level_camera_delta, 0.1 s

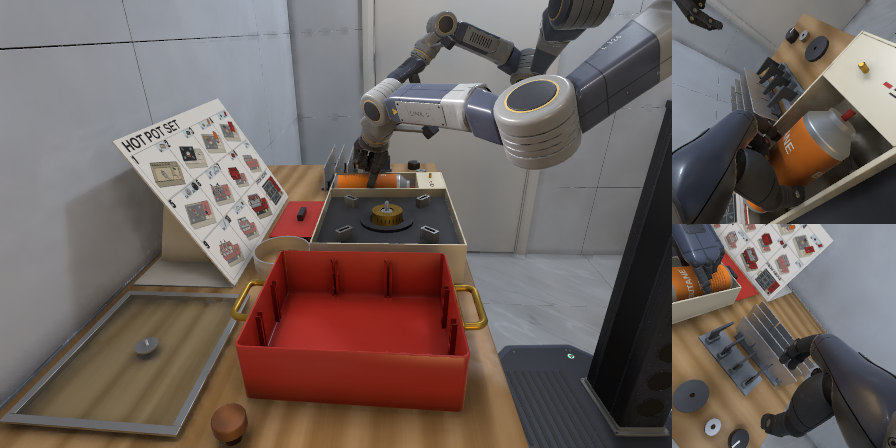R 175 208 1158, 0 100 0, -97 0 -22, 69, tips 15 5 124, 24 88 126, 6 88 125, -10 40 65, -21 39 59. L 64 327 887, -23 97 3, -12 0 -99, 39, tips 15 -10 125, 14 -84 126, 6 -45 63, -11 -43 56, -22 -41 51. Base. Camera 399, -2 43 90, 100 5 0

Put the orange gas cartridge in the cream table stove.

R500500500500500500500t500500500i500500500r500500500l499500499 L500513499500500500485t502467494i504532493m500501500r500500500l501501500 B500500500
